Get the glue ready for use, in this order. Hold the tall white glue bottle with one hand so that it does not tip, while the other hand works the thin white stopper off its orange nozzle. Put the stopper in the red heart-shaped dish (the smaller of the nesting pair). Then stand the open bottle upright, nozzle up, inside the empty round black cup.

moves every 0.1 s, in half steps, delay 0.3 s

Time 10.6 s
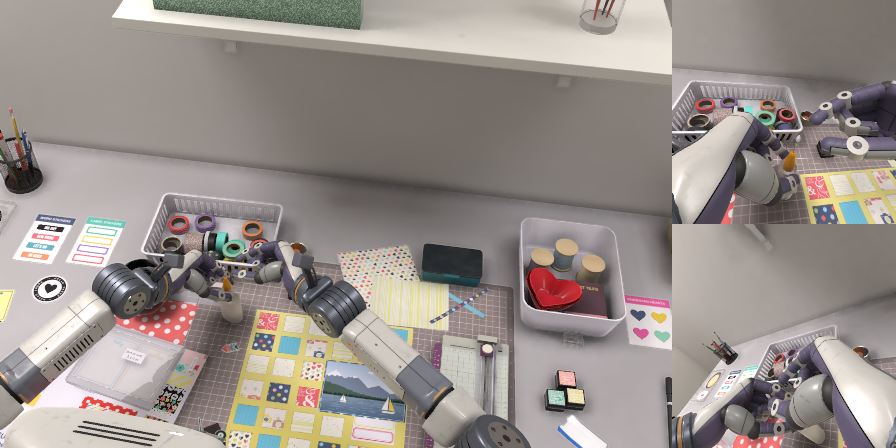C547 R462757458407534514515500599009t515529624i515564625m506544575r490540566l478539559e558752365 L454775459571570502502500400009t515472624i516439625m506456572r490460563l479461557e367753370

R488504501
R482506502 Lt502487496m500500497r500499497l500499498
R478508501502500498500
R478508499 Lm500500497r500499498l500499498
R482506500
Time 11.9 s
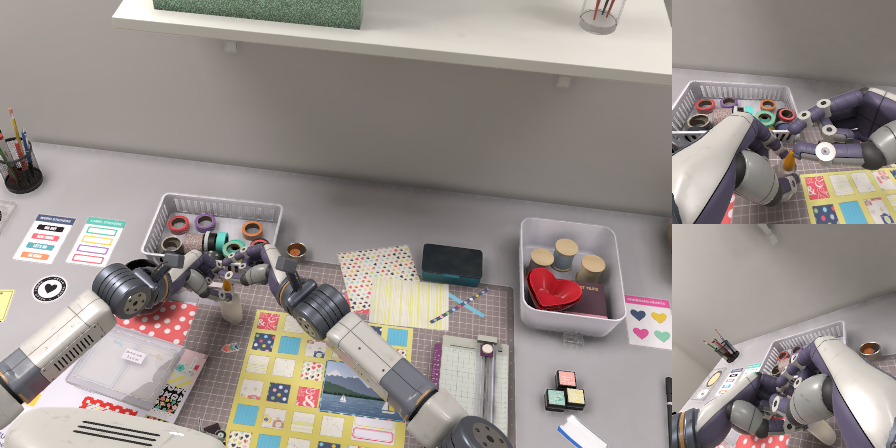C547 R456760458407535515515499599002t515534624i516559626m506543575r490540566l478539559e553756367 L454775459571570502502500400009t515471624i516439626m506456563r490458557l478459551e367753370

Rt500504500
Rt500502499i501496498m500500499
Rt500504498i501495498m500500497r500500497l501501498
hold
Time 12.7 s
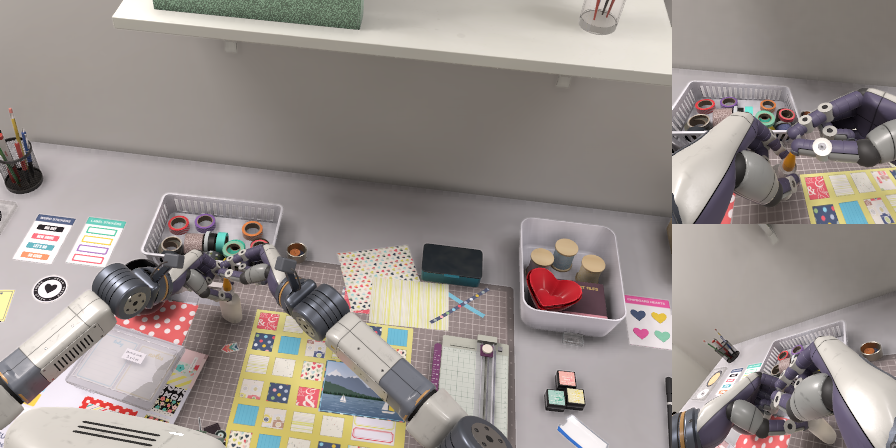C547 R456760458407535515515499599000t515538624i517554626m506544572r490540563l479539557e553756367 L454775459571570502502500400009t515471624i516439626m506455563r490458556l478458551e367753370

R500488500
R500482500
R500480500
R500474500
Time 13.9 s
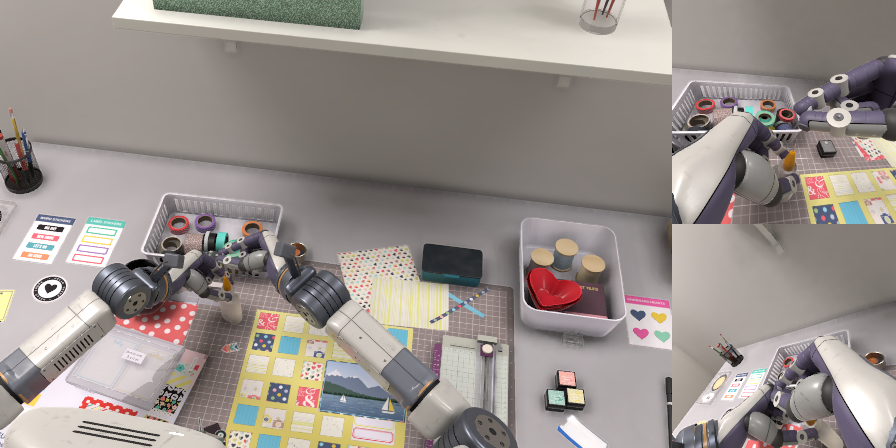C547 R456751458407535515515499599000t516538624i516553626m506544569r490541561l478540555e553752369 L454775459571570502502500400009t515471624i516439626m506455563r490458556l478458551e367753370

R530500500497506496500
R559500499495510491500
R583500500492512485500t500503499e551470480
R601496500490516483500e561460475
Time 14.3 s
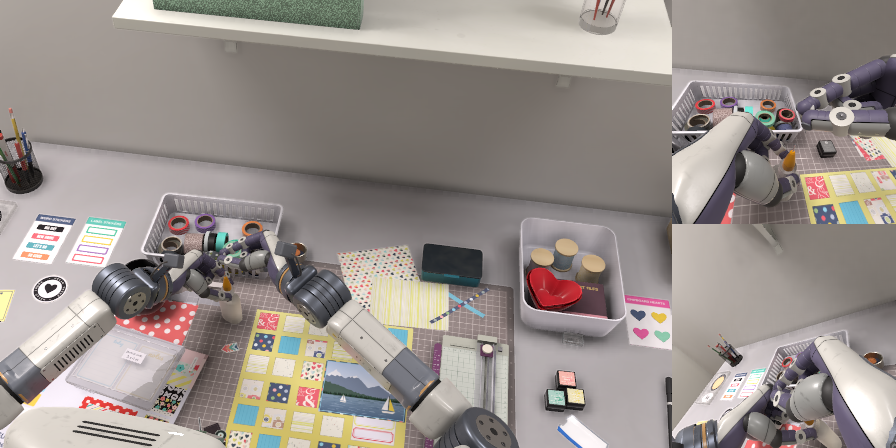C547 R457751458408536515516500599000t516539624i516553626m506544569r490541561l478540555e554752368 L454775459571570502502500400009t515471624i516439626m506455563r490458556l478458551e367753370

R611496501490518481500e562458471
R613498500490518481500e558462469
R615496500489516478500e554460468
R617496502489516478500
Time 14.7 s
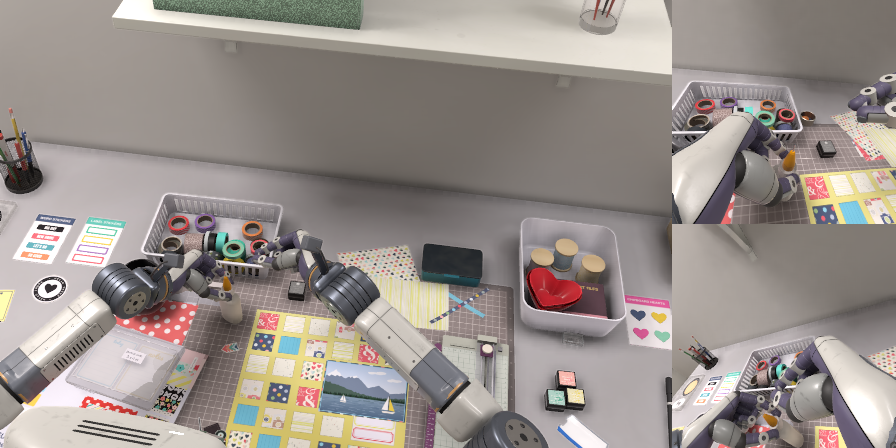C547 R477751458415547523527504596000t516538624i516553626m506544569r490541561l478540555e566746363 L454775459571570502502500400009t515471624i516439626m506455563r490458556l478458551e367753370

R615496502489518478500
R615498502489518478500
R615496500489518478500
R615496502488518480500
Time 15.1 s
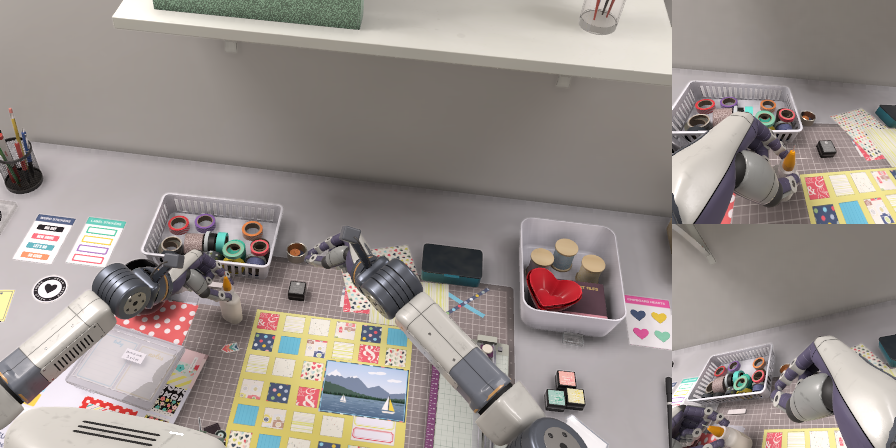C547 R500751459425560528539506592000t516538624i516553626m506544569r490541561l478540555e575738357 L454775459571570502502500400009t515471624i516439626m506455563r490458556l478458551e367753370

R615498502488518480500
R617498502489518478500
R613498502490518479500
R615498502490518479500 Lt503487497r500499500
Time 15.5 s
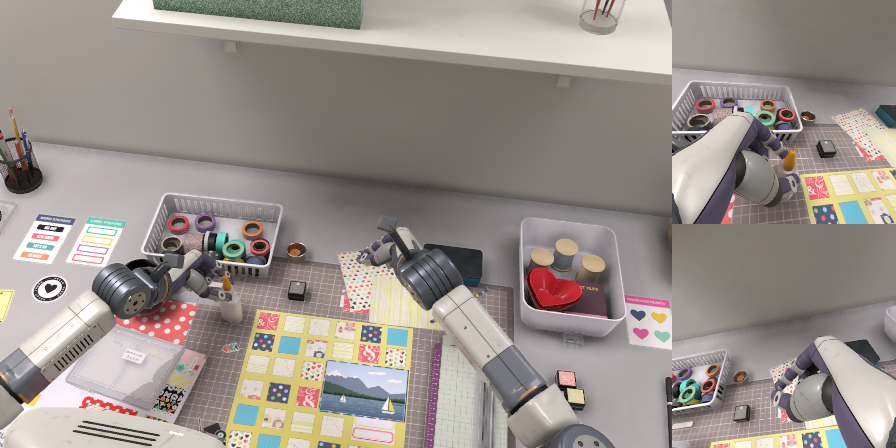C547 R524751459438572531551507586000t516538624i516553626m506544569r490541561l478540555e582732351 L454775459571570502502500400009t515471624i516439626m506455563r490458556l478458551e367753370

R613498502489518478500
R615500502489518478500
R614498504489518478500
R614500504489518478500
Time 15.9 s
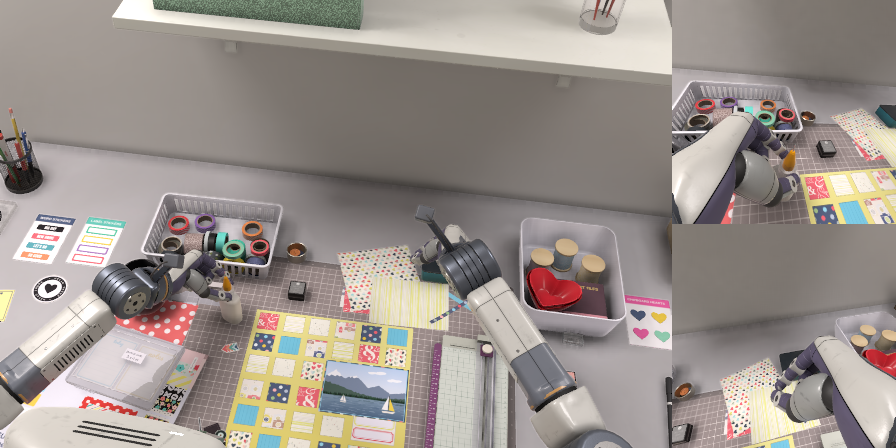C547 R544751459451581533561505579000t516538624i516553626m506544569r490541561l478540555e585728349 L454775459571570502502500400009t516471624i516439626m506455563r490457556l478458551e367753370

R610498503488520480500
R606502503489522478500
R600504502489522476500
R590514503489520474500
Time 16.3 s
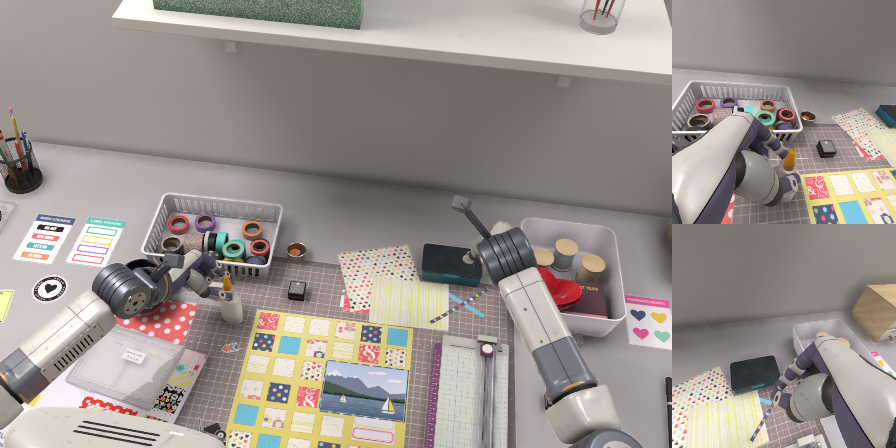C547 R567751460467589531570502571000t516538624i516553626m506544569r490541561l478540555e586725347 L454775459571570502502500400009t516471624i516439626m506455563r490457556l478458551e367753370

R586522502489518476500
R588540505490516481500
R590554503492516483500t499503499i501495498
R582566502492514483500 Lt501487497
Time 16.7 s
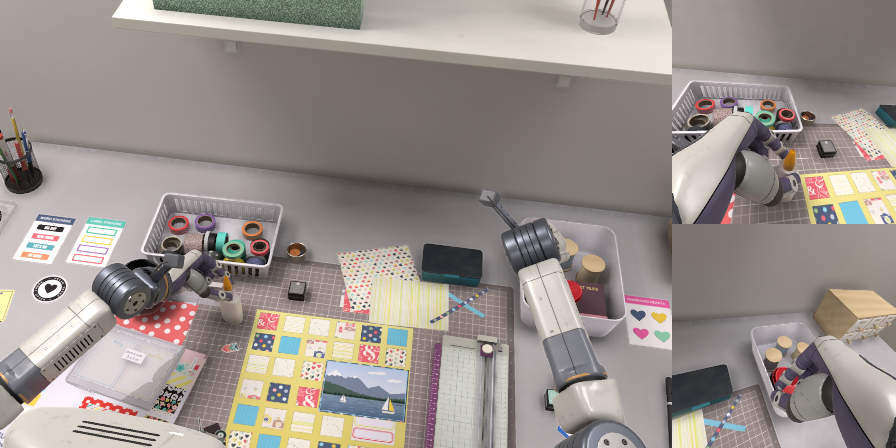C547 R589754460487596526580495560000t516538624i516553626m506544569r490541561l478540555e585723350 L454775459571570502502500400009t516471624i516439626m506455563r490457556l478458551e367753370

R568568502492514485500
R546556502494510487500
R528538501495508491500
R512518499
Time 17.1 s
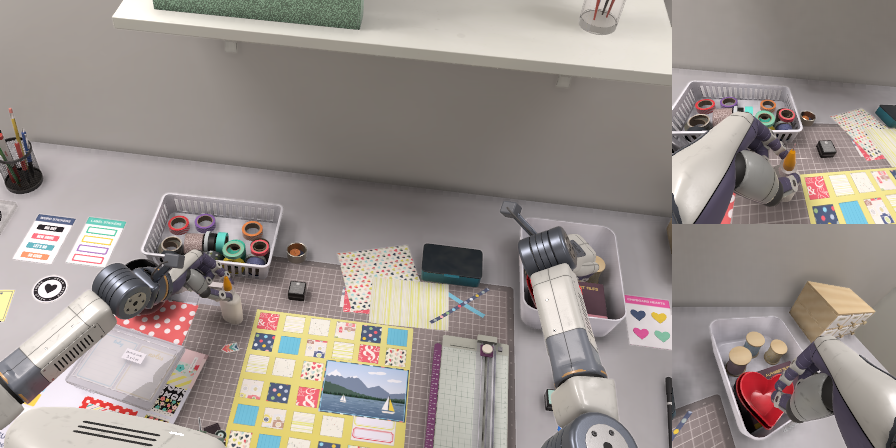C547 R605764460499598521584490553000t515538624i517552625m506544569r490541561l478540555e583725353 L454775459571570502502500400009t516471624i516439626m506455563r490457556l478458551e367753370

R504506500500502498500
hold
hold
hold
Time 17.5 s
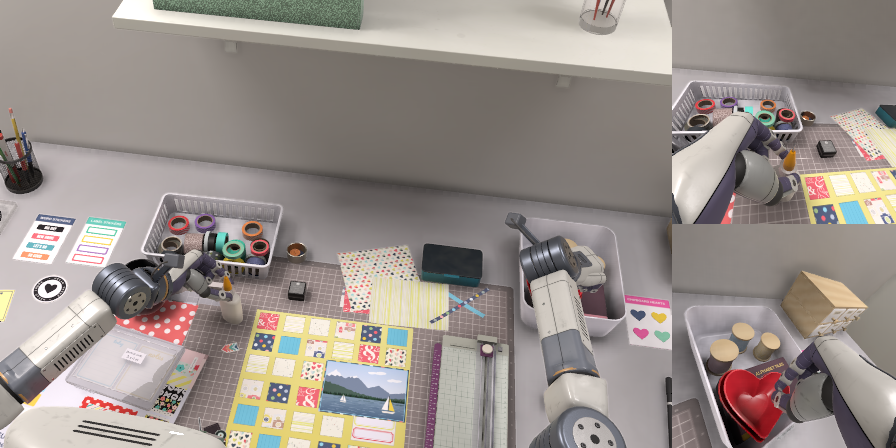C547 R610771460504598518586487549000t515538624i517552625m506544569r490541561l478540555e580727355 L454775459571570502502500400009t516471624i516439626m506455563r490457556l478458551e367753370

R500504500
R498512500t501504499i500497499 Lt500487497
R498524502
R498534504
R498538504
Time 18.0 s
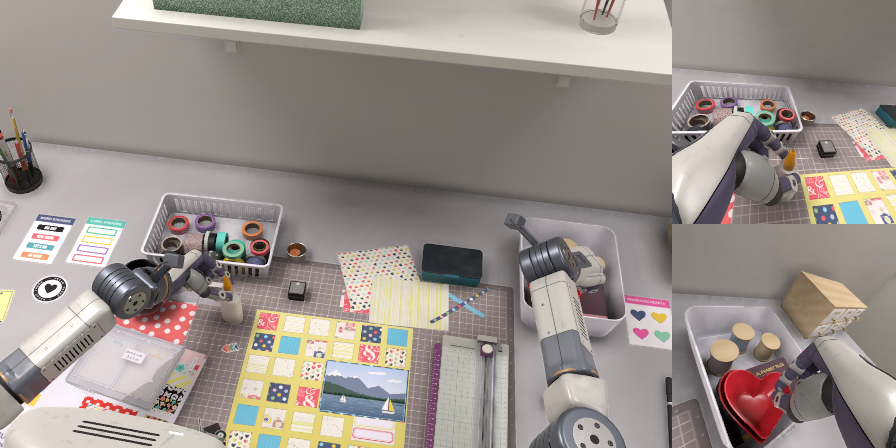C547 R610771460505598519586487549000t515538624i517552625m506544569r490541561l478540555e580727355 L454775459571570502502500400009t516471624i516439626m506455563r490457556l478458551e367753370

R498536504
R498528502500498498500
R498520502t500503499i500497499
Rt500501500i500499500
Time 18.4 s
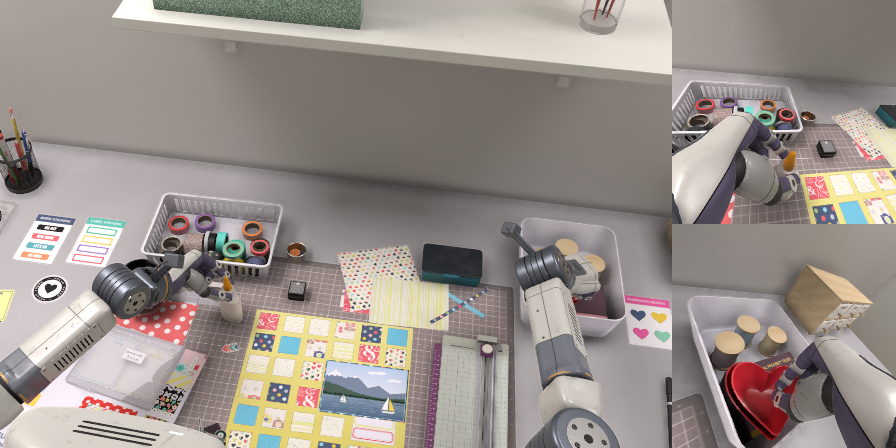C547 R610777461504598519586487549000t515538624i516553625m506544569r490541561l478540555e579729356 L454775459571570502502500400009t515471625i516439626m506455563r490457556l478458551e367753370

Rt500499500i500501500
Rt500497500i500503500
Rt500495500i499504500
hold
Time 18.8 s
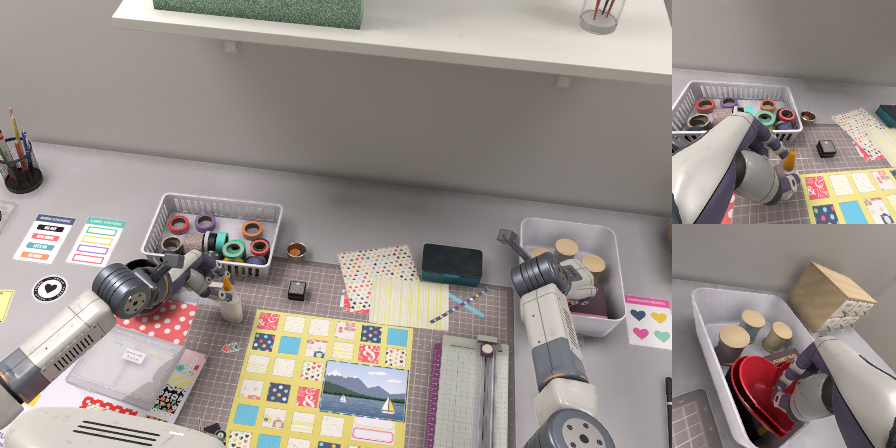C547 R609781461505598519585486550000t515538624i516553626m506544569r490541561l478540555e579731357 L454775459571570502502500400009t515471625i516439626m506455563r490457556l478458551e367753370

Rt500498500i499505500m500500502r500500502l500500502
Rm500499503l501499503
Rm500499503r500500503l501498503
Rt500499500i500502500m500500502l501499503
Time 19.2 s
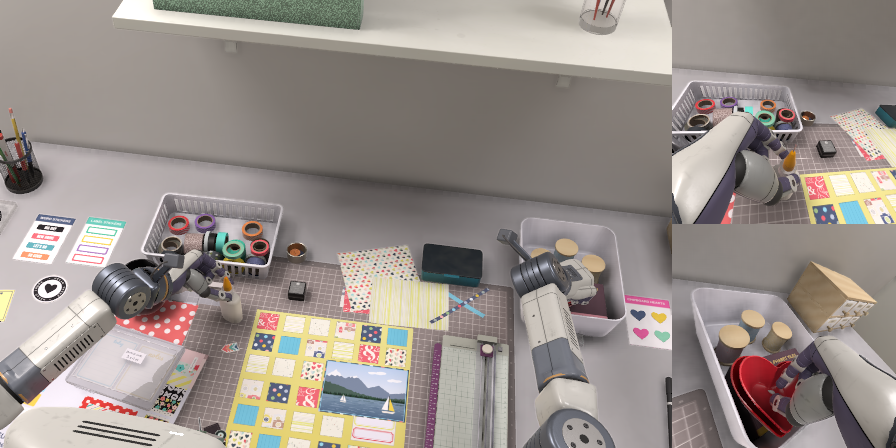C547 R609781461505598519585486550002t515533624i516557626m506544569r490541561l478540555e579731357 L454775459571570502502500400009t515471625i516439626m506455563r490457556l478458551e367753370

Rm500500502r500500502l500500502
Rr500500502
Rm500500502l500500501
hold
hold
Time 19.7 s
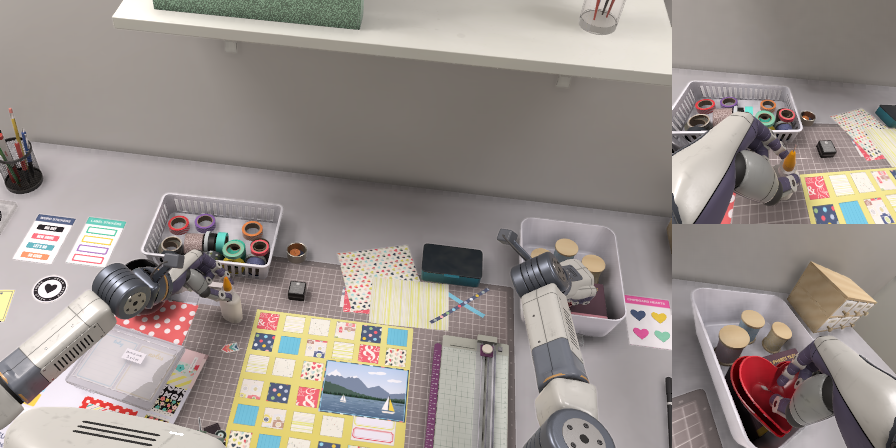C547 R609781461505598519585486550004t515533624i516560625m506543574r490541565l479539560e579731357 L454775459571570502502500400009t515471625i516439626m506455563r490457556l478458551e367753370

R500492500 L500490500
R500482500 L500476500500498500500
R500462498 L498450500500496500500
R498448496 L496430500500496500500
R493436489 L490412503500494500500e486460516
R488432480 L477408505500492500500
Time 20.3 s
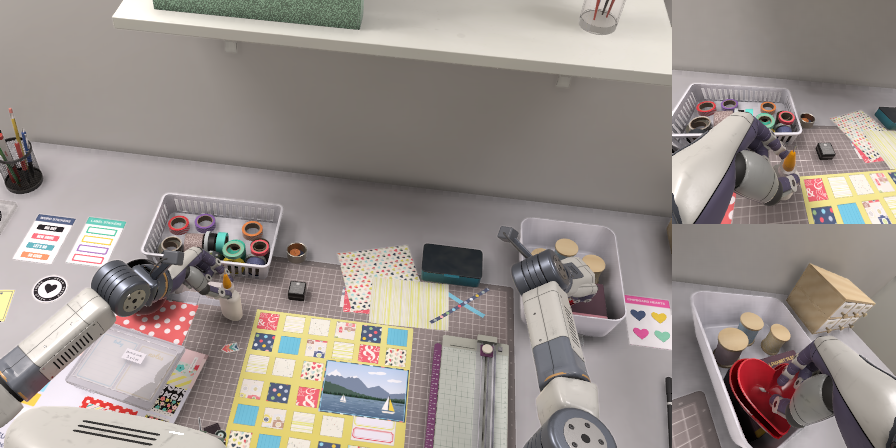C547 R609779461505598519586486550004t515533624i516561625m506543574r490541566l479539560e579730356 L454772459571570502503500400009t515471625i516439626m506455563r490457556l478458551e367753370

R477436461 L450418510500492500500
R468442446 L428436513498492500500
R465452443 L407464519500492500500
R468460450 L396484524500490500500
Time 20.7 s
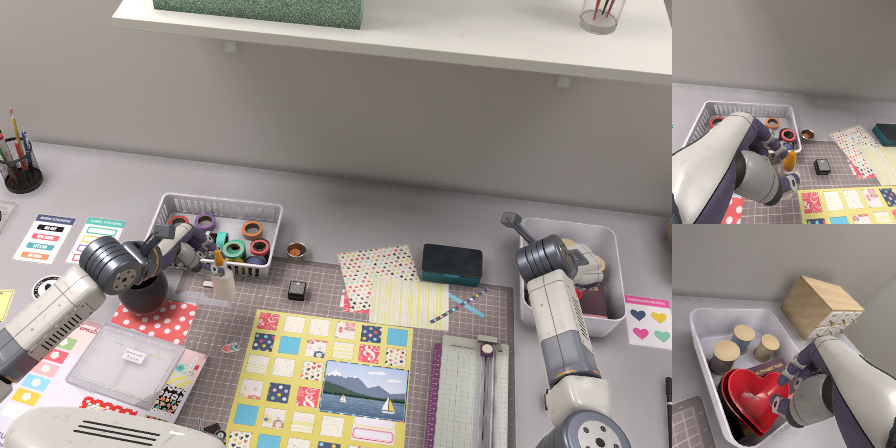C547 R607765457505598519585486550004t515533624i516561625m506543574r490541566l479539560e583725352 L449754460571570506508500400009t515471625i516439626m506455563r490457556l478458551e363745373

R478476467500500502500 L392500525500492500500
R486486480 L394502525500492500500
R495494489 L403502520500494500500t502487496e462486477
L415502518500494500500
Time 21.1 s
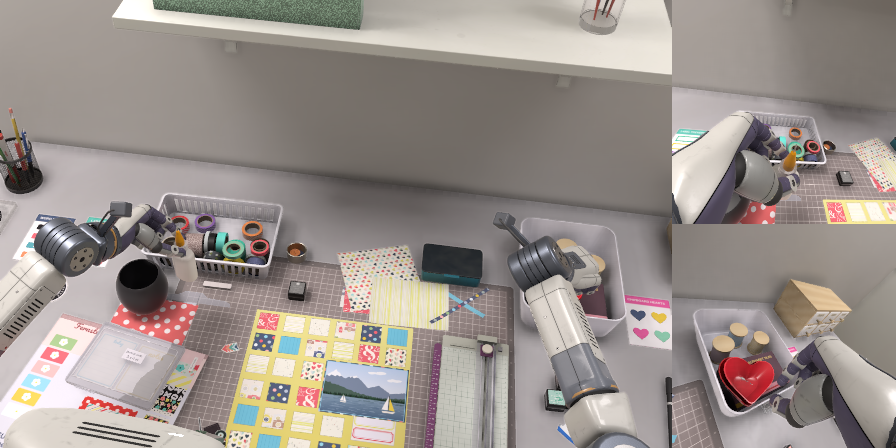C547 R601757448505598519585485550004t515533624i516561625m506543574r490541566l479539560e589722343 L430749464570570510515500401009t515471625i516439626m506455563r490457556l478458551e355742370

L440500513500496500500
L463502510500496500500
R500502502 L483500506
L494500501
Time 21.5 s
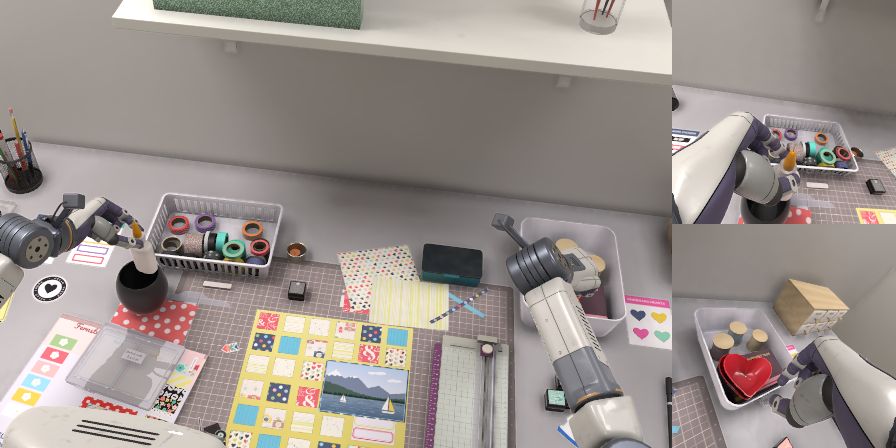C547 R600756446505598519586486550004t515533624i516561625m506543574r490541566l479539560e589721342 L413749468570570513518500402009t515471624i516439626m506455563r490457556l478458551e349740366

hold
hold
L500510500
L500522500
